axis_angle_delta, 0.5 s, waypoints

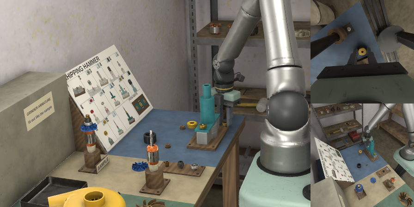R 307 -351 18, 0 0 -100, -92 40 0, 28. Camera -136 1357 757, 36 -86 -35, -93 -36 -7

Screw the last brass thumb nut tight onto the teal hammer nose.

position: 0.0 0.0 2.0; rotation: -0.05 -0.04 -1.00 8.0; gripper: 0.0
